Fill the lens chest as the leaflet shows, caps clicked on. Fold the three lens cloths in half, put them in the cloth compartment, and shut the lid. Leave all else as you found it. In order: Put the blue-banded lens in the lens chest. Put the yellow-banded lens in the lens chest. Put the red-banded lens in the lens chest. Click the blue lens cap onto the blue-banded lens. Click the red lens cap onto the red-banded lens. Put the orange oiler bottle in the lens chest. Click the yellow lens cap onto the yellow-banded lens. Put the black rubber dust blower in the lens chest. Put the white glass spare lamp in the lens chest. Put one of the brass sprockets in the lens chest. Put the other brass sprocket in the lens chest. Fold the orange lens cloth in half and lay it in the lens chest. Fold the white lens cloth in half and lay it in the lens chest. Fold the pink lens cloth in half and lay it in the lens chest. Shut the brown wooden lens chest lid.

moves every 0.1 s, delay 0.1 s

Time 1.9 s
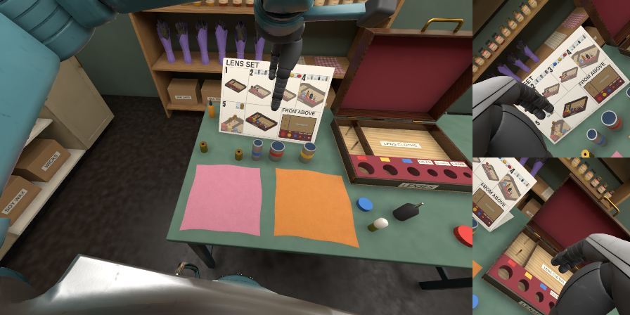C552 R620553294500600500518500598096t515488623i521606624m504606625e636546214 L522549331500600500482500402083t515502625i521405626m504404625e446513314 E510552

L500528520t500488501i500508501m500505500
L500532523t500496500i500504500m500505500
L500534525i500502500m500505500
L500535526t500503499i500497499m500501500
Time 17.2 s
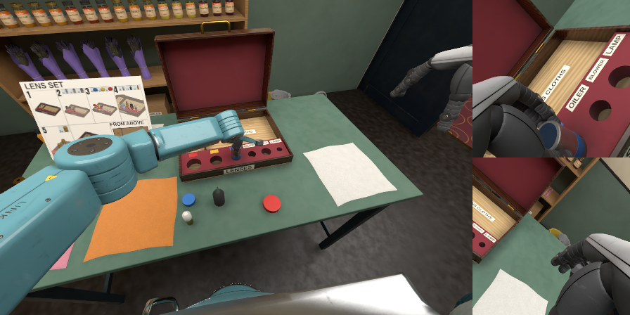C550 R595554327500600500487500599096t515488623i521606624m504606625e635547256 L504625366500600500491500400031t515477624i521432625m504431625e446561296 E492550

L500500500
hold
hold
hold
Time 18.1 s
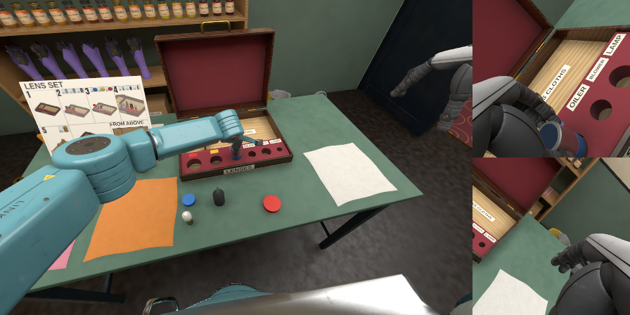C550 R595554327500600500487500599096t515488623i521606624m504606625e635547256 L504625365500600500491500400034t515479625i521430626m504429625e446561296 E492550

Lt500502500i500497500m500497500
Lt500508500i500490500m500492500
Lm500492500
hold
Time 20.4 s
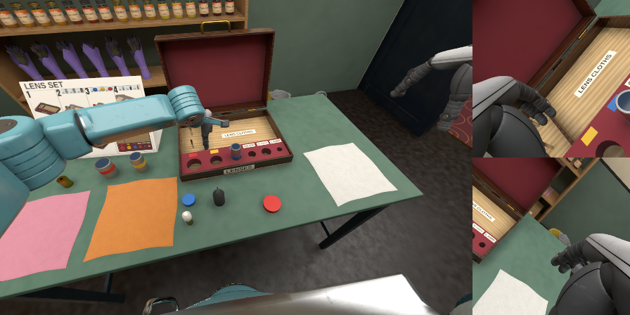C550 R595554327500600500487500599096t515488623i521606624m504606625e635547256 L474608363500600500503500400066t515494624i521413626m504413626e416551293 E492550

L453502496500494500500
L453502496499495500500
L453502496499495500500
L452501496500495500500
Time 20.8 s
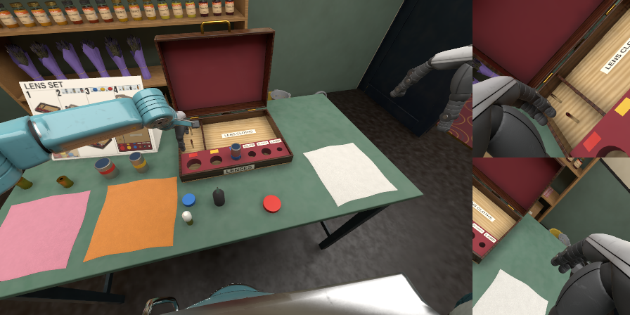C550 R595554327500600500487500599096t515488623i521606624m504606625e635547256 L456608362500600500510500400066t515494624i521413626m504413626e406550289 E492550

L452502496500495500500
L452502496500495500500
L453501496500495500500
L453501496500495500500
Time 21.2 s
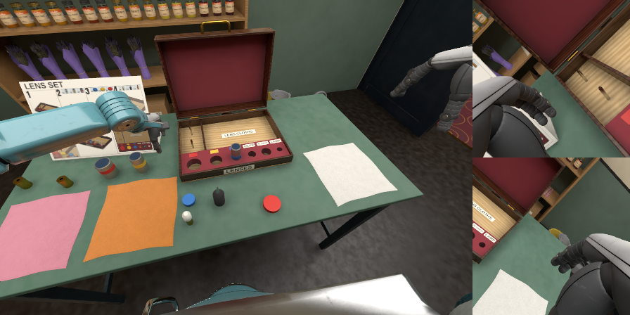C550 R595554327500600500487500599096t515488623i521606624m504606625e635547256 L436609360501600500517500401066t515494624i521413626m504413626e394550281 E492550

L454503496500495500500
L456505497500495500500
L464512498500496500500
L473521498500497501500
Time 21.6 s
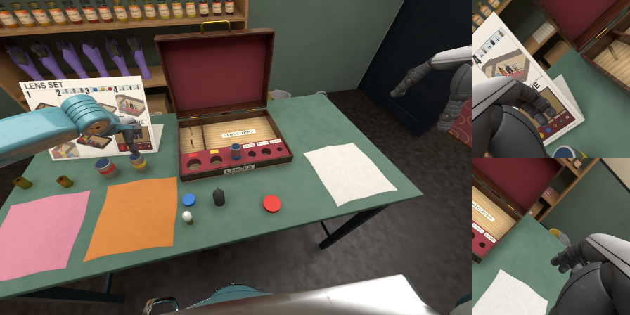C550 R595554327500600500487500599096t515488623i521606624m504606625e635547256 L417611359501600501524500403066t515494624i521413626m504413626e386549273 E492550

L484530498
L493534499500499500500
L499532500
L500526501
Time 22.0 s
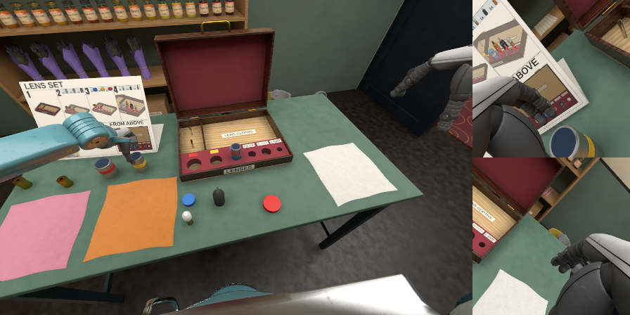C550 R595554327500600500487500599096t515488623i521606624m504606625e635547256 L411625358501600500526500404066t515494624i521413626m504413626e386555271 E492550

L500517500
L500511500
hold
hold
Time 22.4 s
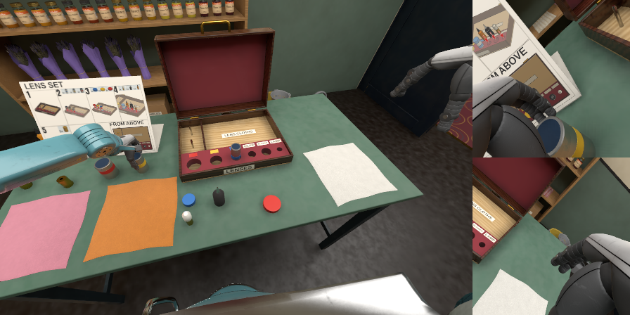C550 R595554327500600500487500599096t515488623i521606624m504606625e635547256 L411630359501600500526500404066t515494624i521413626m504413626e387558272 E492550

hold
Lt500496500i500502500m501503500
L500500500t500491500i500508500m501508500
Lt500487500i500511500m500512500
Lt500489500i500511500m500512500
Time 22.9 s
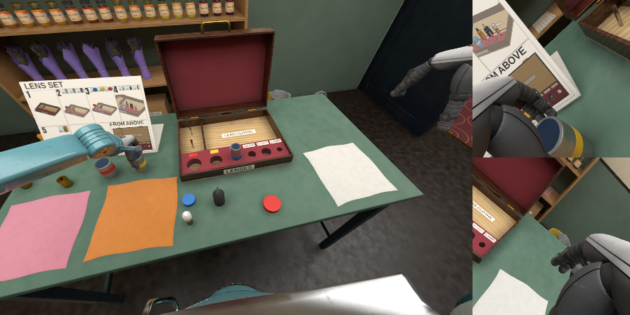C550 R595554327500600500487500599096t515488623i521606624m504606625e635547256 L411630359500600500526500404051t515486625i521420626m504420626e388558272 E492550

Lt500499500i500504500m500501500
Lt501495499i500504499m500502499
Lt501486497i500508498m500504498
Lt502478495i499514497m500508498
Lt501479495
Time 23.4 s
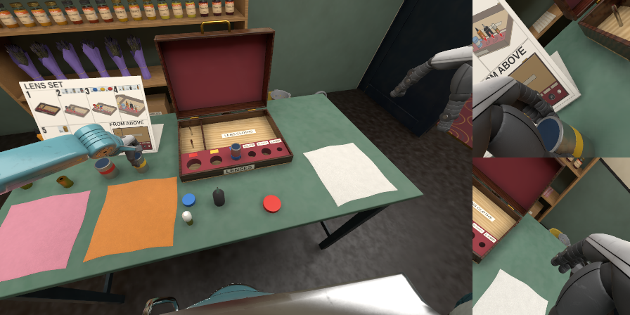C550 R595554327500600500487500599096t515488623i521606624m504606625e635547256 L411630359500600500526500404041t515481624i521426625m504425625e388558272 E492550

Lt501478495i499515497m500510498
hold
hold
Lt501481496i500512498m501508499
Lt501484497i500510498m501506499
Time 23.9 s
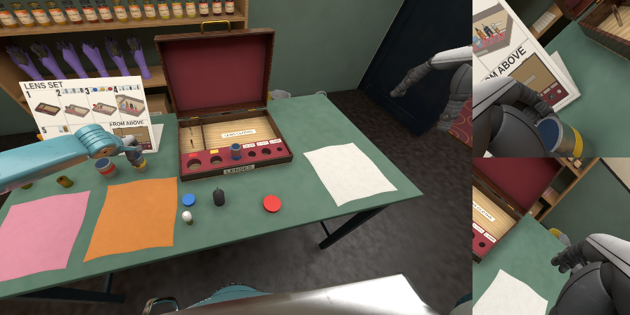C550 R595554327500600500487500599096t515488623i521606624m504606625e635547256 L411630359500600500526500404039t515480624i521427625m504426625e388558272 E492550

L500498500
L500496500
L500490500
L500483500
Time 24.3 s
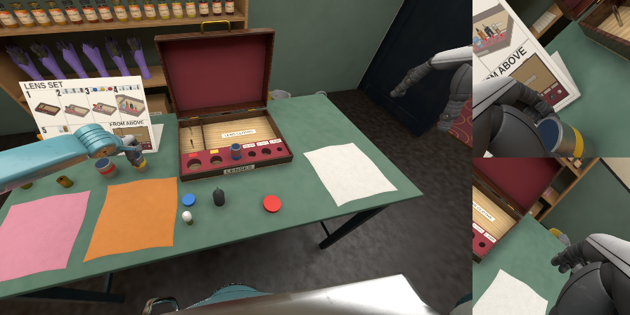C550 R595554327500600500487500599096t515488623i521606624m504606625e635547256 L411629358500600500526500404039t515480624i522427625m504426626e387558272 E492550

L501475500t501483496m500507498
L501467500
L504465500t501480496i499512498m500508498
L510468501499501501500t501478495i499513497
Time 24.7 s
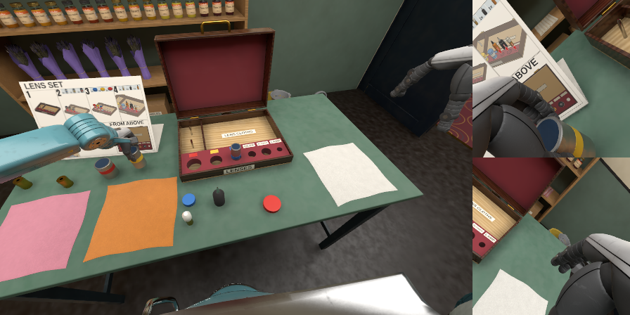C550 R595554327500600500487500599096t515488623i521606624m504606625e635547256 L411620358500600500526500404039t515480624i522427625m504426626e385553271 E492550

L520477501t501477494i499514496m500509497
L530486502500503500500
L538493502500504500500i499514497
L542497502500504500500
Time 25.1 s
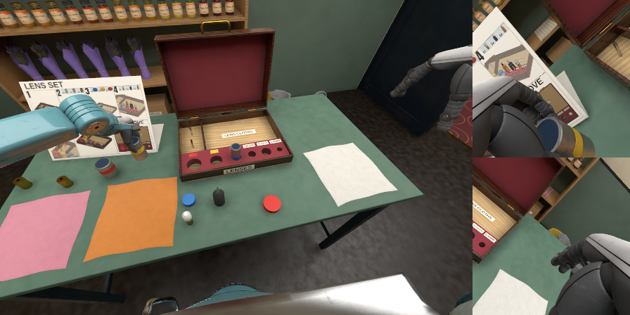C550 R595554327500600500487500599096t515488623i521606624m504606625e635547256 L421610359500600500523500403039t515480624i521427625m504426625e388550275 E492550

L544499502500504500500
L544500502500504500500
L543500502500504500500
L543500502500504500500
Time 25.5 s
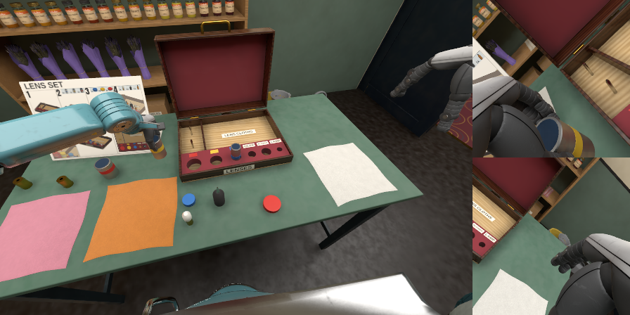C550 R595554327500600500487500599096t515488623i521606624m504606625e635547256 L437609359500600500518500402039t515480624i521427625m503426625e394550280 E492550

L544499502500504500500
L544499502500504500500
L543499502500504500500
L543500502500504499500
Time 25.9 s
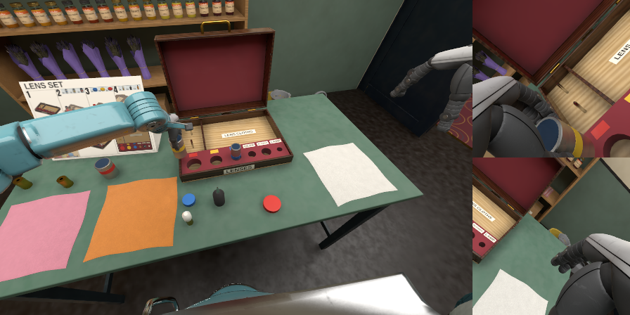C550 R595554327500600500487500599096t515488623i521606624m504606625e635547256 L455609360499600500513500401039t515480624i521427625m503426625e404551287 E492550

L544499502500504499500
L544499502500504500500
L540502501501503500500
L532506501501503500500
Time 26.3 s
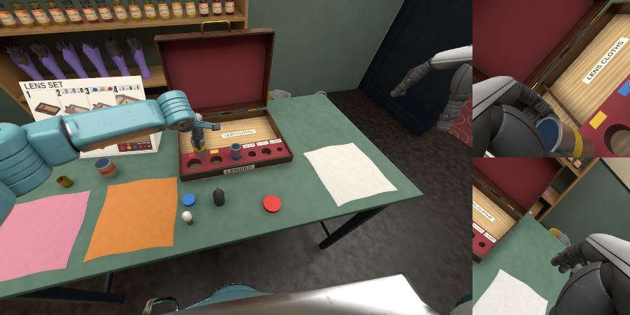C550 R595554327500600500487500599096t515488623i521606624m504606625e635547256 L476609361500600500506500400039t515480624i521427625m503426625e419553294 E492550

L522511501
L512514501
L505514500
L501510500
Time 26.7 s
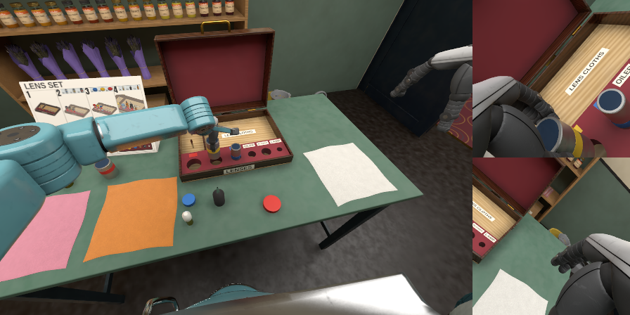C550 R595554327500600500487500599096t515488623i521606624m504606625e635547256 L484615361500600500504500400039t515480624i521427625m503426625e425555295 E492550

L501506499
hold
L500500500
hold
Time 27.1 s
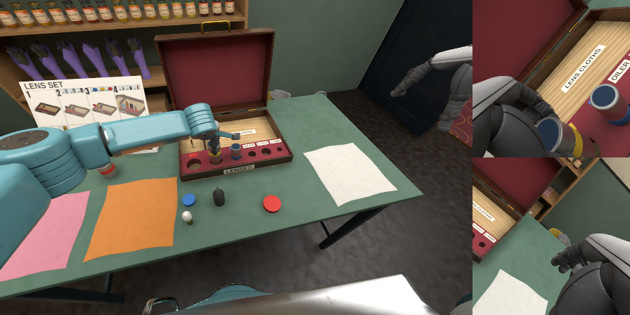C550 R595554327500600500487500599096t515488623i521606624m504606625e635547256 L484617361500600500504500400039t515480624i521427625m503426625e426556295 E492550

hold
L500500500
L500502500t500478495
L500504500
L500505500
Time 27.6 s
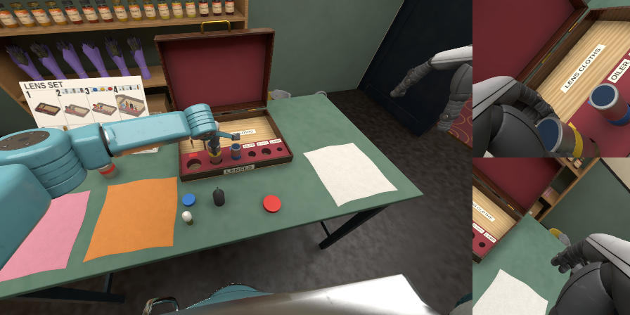C550 R595554327500600500487500599096t515488623i521606624m504606625e635547256 L484618361500600500504500400039t514480624i521427625m503426625e426557295 E492550

L500505500
L500505500
L500505500
L500505500
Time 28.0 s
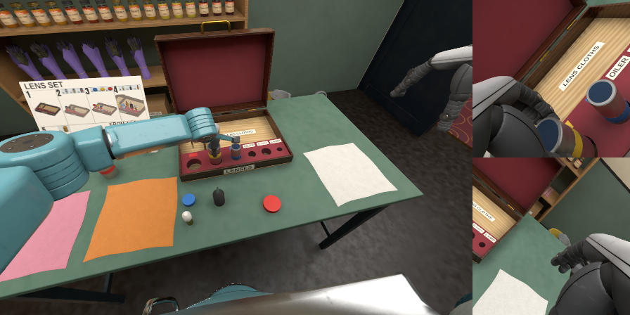C550 R595554327500600500487500599096t515488623i521606624m504606625e635547256 L484620361500600500504500400039t514480624i521427625m503426625e426558295 E492550

L500504499
L500505499
L500505500
L500505500
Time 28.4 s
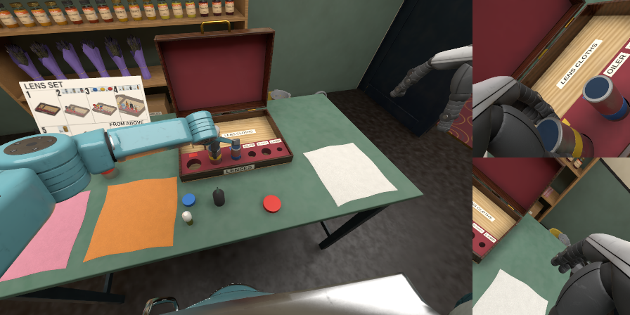C550 R595554327500600500487500599096t515488623i521606624m504606625e635547256 L484622361500600500504500400039t514480624i521427625m503426625e426559294 E492550

L500504500
L500505500500501500500
L500505500
L500505500
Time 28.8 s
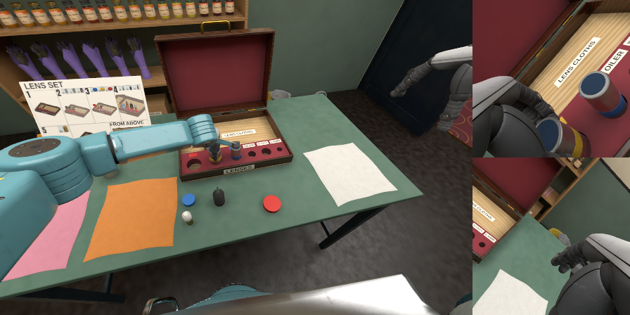C550 R595554327500600500487500599096t515488623i521606624m504606625e635547256 L484625361500600500504500400039t514480624i521427625m503426625e427560294 E492550

L500505500
L500505500
L500505500
L500505500
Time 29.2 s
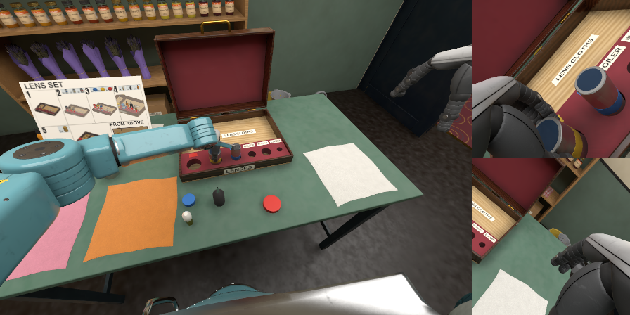C550 R595554327500600500487500599096t515488623i521606624m504606625e635547256 L484627361500600500503500400039t514480624i521427625m503426625e427561294 E492550

L500505500
L500505500
L500506499
L500499500
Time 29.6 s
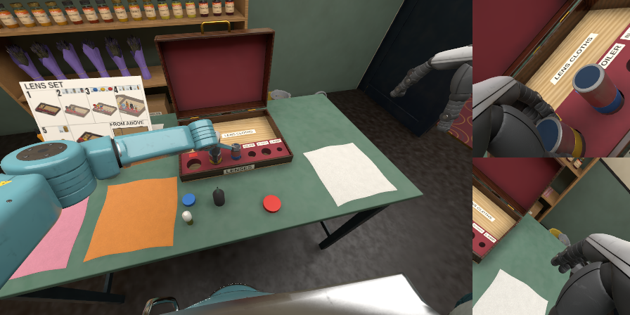C550 R595554327500600500487500599096t515488623i521606624m504606625e635547256 L484628362500600501504501400039t514480624i521428625m503426625e428562294 E492550

Lt503478495i499512497m501508498
hold
hold
hold
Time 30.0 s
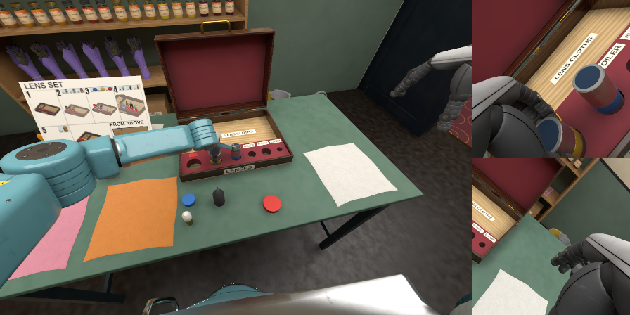C550 R595554327500600500487500599096t515488623i521606624m504606625e635547256 L484628361500600500504500400039t515480624i521427625m504426625e428562294 E492550

hold
L500500499t501489498i500507499m500504499
Lt499500500i500500501m500501500
Lt500501500i500499500m500499500
Lt500501500i500499500m500498500
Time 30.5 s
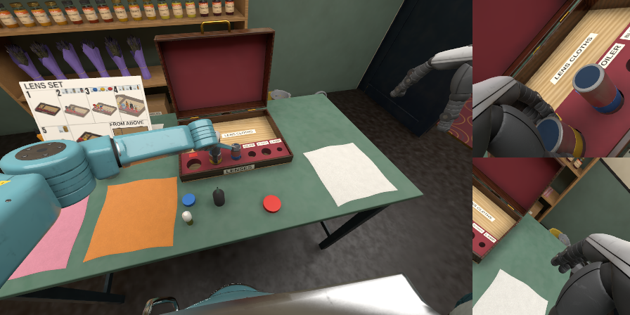C550 R595554327500600500487500599096t515488623i521606624m504606625e635547256 L484628361500600500503500400040t515481624i521426626m504426625e428562294 E492550

Lt500501500i500498500m500498500
Lt500502500i500497500m500497500
Lt500509500i500492500m500492500
Li500492500
Lt501506500
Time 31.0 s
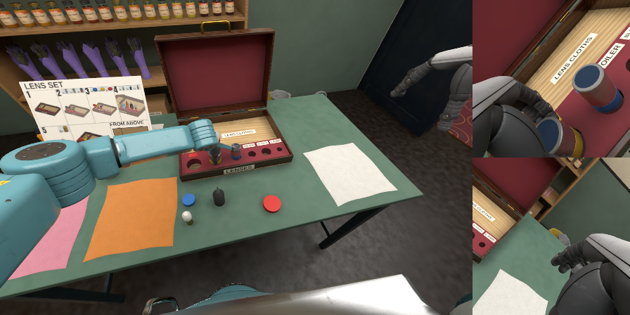C550 R595554327500600500487500599096t515488623i521606624m504606625e635547256 L484628361500600500503500400053t514487624i521420626m504419625e428562294 E492550

hold
hold
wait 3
L500497500t500505500i500494500m501495500
L500493500t500507500i500492500m501493500
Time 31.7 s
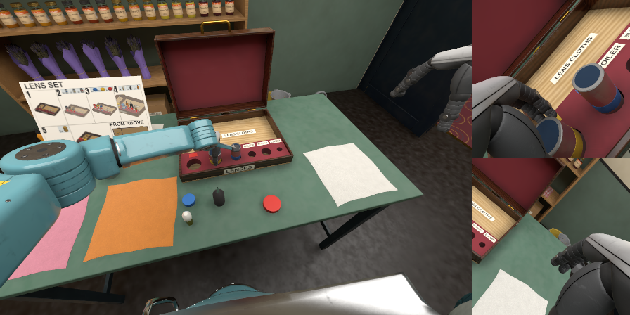C550 R595554327500600500487500599096t515488623i521606624m504606625e635547256 L484628361500600500503500400060t515491624i521416626m504416625e428562294 E492550

L500485501
L499479501
L498472500499499500500
L494469500
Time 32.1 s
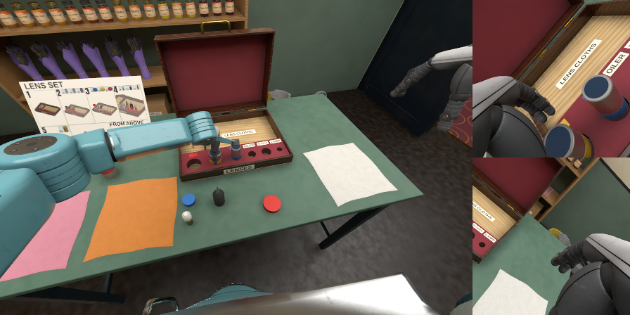C550 R595554327500600500487500599096t515488623i521606624m504606625e635547256 L484619361500600500504500400074t515498624i521409626m505409625e426557295 E492550

L486472499500499500500
L476479498500498500500
L466488497500496500500
L458496496499495500500
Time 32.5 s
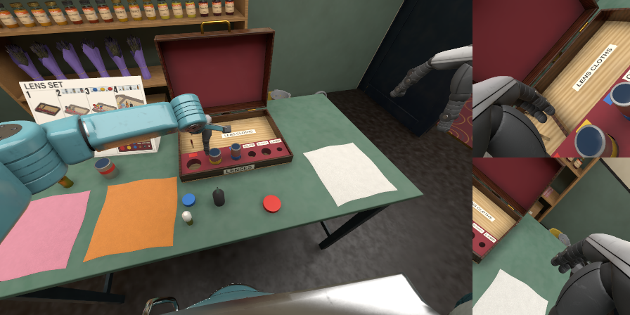C550 R595554327500600500487500599096t515488623i521606624m504606625e635547256 L477610361500600500506500400074t515498624i521409626m505409625e420553294 E492550

L454500496499495500500
L453500496500496500500
L453501495500496500500
L452501495500495501500
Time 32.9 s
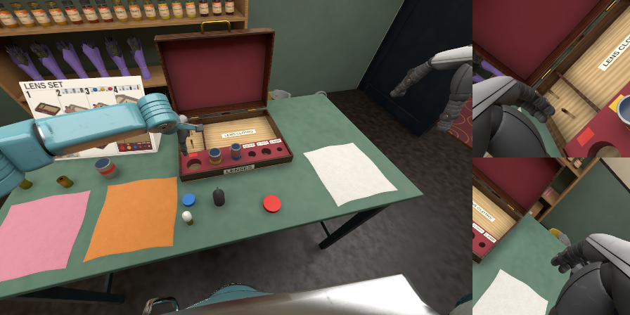C550 R595554327500600500487500599096t515488623i521606624m504606625e635547256 L455610359500600500514500401074t515498624i521409626m505409625e403551287 E492550

L452502495500495500500
L453501496500495500500
L453501496500495500500
L453501496500495500500
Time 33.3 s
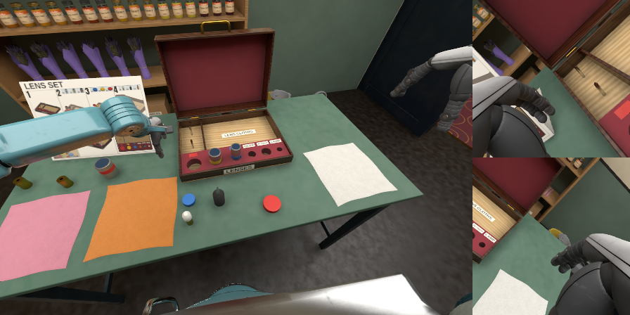C550 R595554327500600500487500599096t515488623i521606624m504606625e635547256 L438610357500600500520500402074t515498624i521409626m505409625e394550281 E492550

L452502495499495500500
L453501495499496500500
L453501496500496501500
L453501496500495501500
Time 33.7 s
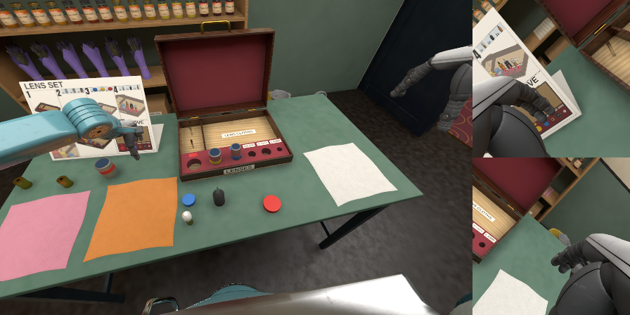C550 R595554327500600500487500599096t515488623i521606624m504606625e635547256 L417611356500600499526499404074t515498624i521409626m505409625e386549272 E492550

L452501495500495500500
L453502495500495500500
L454503495500495500500
L456505496500496500500
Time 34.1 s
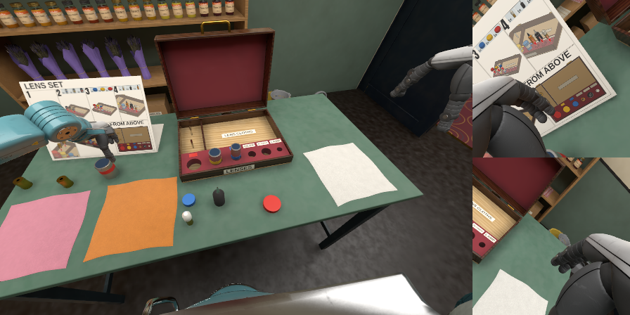C550 R595554327500600500487500599096t515488623i521606624m504606625e635547256 L395612354500600499534499406074t515498624i521409626m505409625e379548263 E492550

L463511497500496500500
L473520498
L484528498
L493533499500499501500
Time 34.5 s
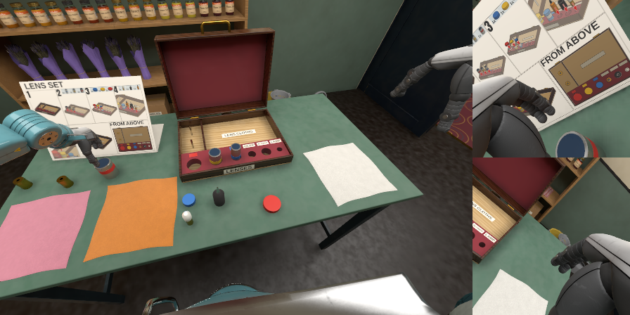C550 R595554327500600500487500599096t515488623i521606624m504606625e635547256 L383618353500600499538499407074t515498624i521409626m505409625e378550261 E492550

L498531500
L500526500
L500518500
L500511500
